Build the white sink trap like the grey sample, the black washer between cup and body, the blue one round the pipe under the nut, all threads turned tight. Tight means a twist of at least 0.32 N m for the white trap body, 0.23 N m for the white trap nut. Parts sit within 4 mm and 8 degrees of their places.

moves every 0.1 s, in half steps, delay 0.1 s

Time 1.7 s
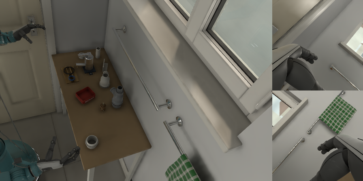C551 R463744356536483592592490462096t515488623i521606624m504606625e362735294 L394725511590488458463529412096t515512623i521394624m504394625e292718465

hold
B503498502
B512494506
B523489511
B534484517
B544480522
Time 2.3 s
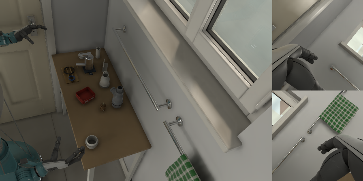C551 R471744356534483592593490464096t515488623i521606624m504606625e369735293 L397725510591487460465529411096t515512623i521394624m504394625e296718462

B551476526
B555474528
B557474528
B556474528
B553476527
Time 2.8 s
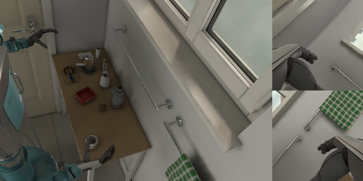C551 R505744360525483595596490473096t515488623i521606624m504606625e407735287 L416725505595488470474529408096t515512623i521394624m504394625e318718449

B547478524
B539482520
B529486515
B519491509
hold
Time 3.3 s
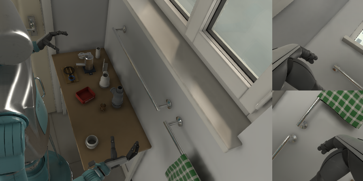C551 R530744366517483597598490481096t515488623i521606624m504606625e441735285 L430725504597488477481529406096t515512623i521394624m504394625e339718439

hold
hold
hold
hold
hold
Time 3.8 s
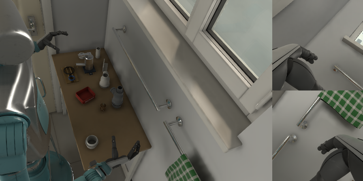C551 R530744366517483597598490481096t515488623i521606624m504606625e443735285 L430725504597488477482529406096t515512623i521394624m504394625e340718438

hold
hold
R500510500e504506496 L500510500e493498510
R500528500e508520491 L500526500e489504520
R500544500e513532490 L501542501e489514523
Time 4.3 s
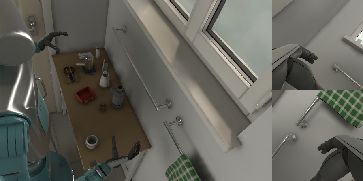C551 R530745366517483597598490481096t515488623i521606624m504606625e444735285 L430727503597488477482529406096t515512623i521394624m504394625e340718439

R500554500e514538491 L503552500e493522524
R501554499e513540493 L500554500e496524521
R500548500e508540494 L500548500e497526514
R500542500500500500500e508538494 L500544500e499526513
R501540501e507536493 L500542500e499524513
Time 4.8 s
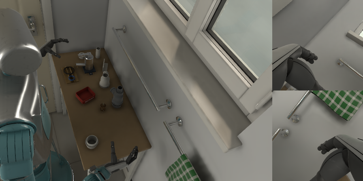C551 R530759366517483597598490481096t515488623i521606624m504606625e447745283 L430740504597488477482529406096t515512623i521394624m504394625e338723444

R500538500e508536491 L500538500e497520514
R500526500e505536489 L500528500e495516514
Re504520490 Le495504511
hold
hold
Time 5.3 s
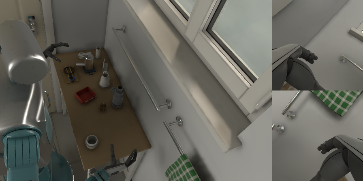C551 R530765366517483597598490481096t515488623i521606624m504606625e448754281 L430747504597488477482529406096t515512623i521394624m504394625e337728448

hold
hold
hold
R480510503493498502500t500505501i500495501m500494500 L510500507509508511500t500496501i500505501m500505500
R460518506487498504500t500511501i500489501m500489500 L521502515519514527500
R439528508480496506500i500488501m500488500 L537512528530518546500i500505501m500505500
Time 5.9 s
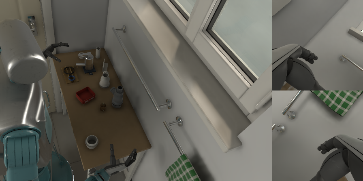C551 R529766366517485597598490482096t515489623i521605625m504605625e448753280 L431747504596491475479530407096t515511623i521395625m504395625e337727450

R425534511476494507500t500506500i500495500m500495500 L547526540538516562500t500494500i500505500m500505500
R418538513472492509500t500505500i500496500m500495500 L556540554545502571500t500495501i500503500m500501500
R414538514470492510500t500505501m500498500 L558548561552486573500t500481503i500511502m500506501
R412540513470494510500t500516501i500490501m500494500 L549546561556466566500t500497500i500501500m500501500
R415540513472494509500t500502500i500499500m500499500 L536536555559450554500t500486501i500509501m500506500
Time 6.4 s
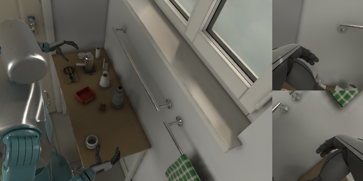C551 R509775369512508599599494489077t515501624i521592626m504593625e433751276 L443757515583550477454541422084t515502625i521404626m504401625e339715469

R418540513473492507500t500510500i500494500m500496500 L513522530553434543500t500508498i500496498m500500499
R427540512476492507500t500493499i500504499m500501500 L493508496546424533500t500507499i500496499e561656356
R451542508483496506500 L465500455527422529500m500498500e567628336
R477542503m500501500 L445504430510426524500e553574356
R494528500 L444530432502440518500e527530403
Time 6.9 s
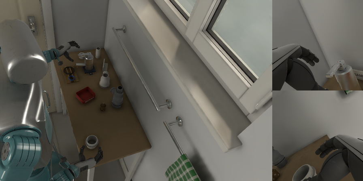C551 R490787372506530595600500494070t515505625i521590625m504591625e418749278 L443763521550575544479559422083t515502625i521404625m504403625e351745444

R500510500t500499500 L457554447499458513500e508506452
L476562471496478507500e496496490
L490554490e492494511
L499534499e495496514
hold
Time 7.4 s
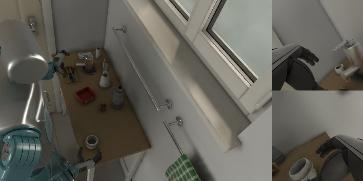C551 R489790372506531595600500494074t515502624i521591625m504591625e419749278 L433774511526579556500558418085t515503625i521403625m504403625e354748432

hold
hold
L500500503499514507500
L499502504496528513500
L497504506493544518500e438430579
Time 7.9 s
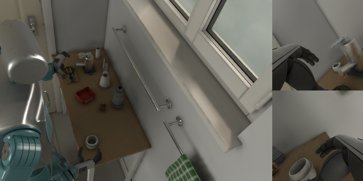C551 R489790372505531595600500494074t515502624i521591625m504591625e419749278 L433776511527580553492557418085t515503625i521403625m504403625e352747434

L497506506492556526500
L499506507489564528500
L499506507489564528500
L500506506491558527500
L501506504492552523500e501410582
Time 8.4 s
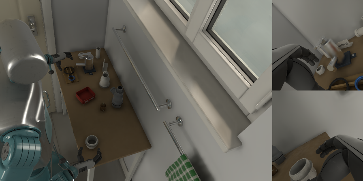C551 R489790372505531595600500494074t515502624i521591625m504591625e419749278 L432778512529590531441543432085t515503625i521403625m504403625e338722460

L501506504492546523500e506448548
L501504504493538518500e505480521
L500502503495534514500e507490515
L500502503495532514500e507492515
L501504504495532514500e512496520
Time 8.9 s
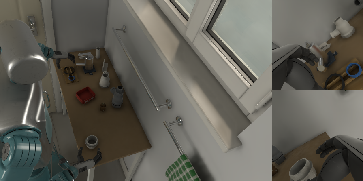C551 R489790372505531595600500494074t515502624i521591625m504591625e419749278 L432779512522596516413526458085t515503625i521403625m504403625e339709473

L503504503495534514500e516492527
L501504501495538517500e519488532
L501504501493540518500e525492535
L503508503492544520500e532506536
L506510503492550520500e537524533
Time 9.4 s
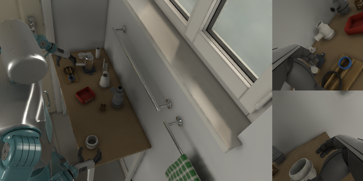C551 R489790372505531595600500494074t515502624i521591625m504591625e419749278 L432781513510599506401511487085t515503625i521403625m504403625e343707480

L509522506493548518500e544544529
L511540511496540513500
L513550515499530504500
L512552514500520500500
L507546510500512500500
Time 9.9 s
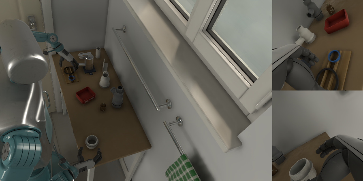C551 R489790372505531595600500494074t515502624i521591625m504591625e419749278 L434790515500600500403501522085t515503625i521403625m504403625e355714488

L503540506
L501528501
hold
hold
Lt500501500i500501500
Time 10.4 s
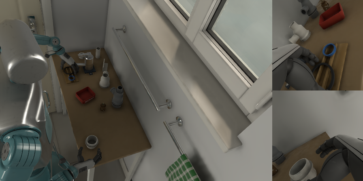C551 R489790372505531595600500494074t515502624i521591625m504591625e419749278 L435797516500600500403500526085t515503625i521403625m504403625e359718490

Lt500496500i500505500m500505500
Lt500496500
Li500505500m500505500
Lt500497500i500505500m500505500
Lt500497500i500505500m500505500
Li500505500m500505500
Lt500497500i500505500m500505500
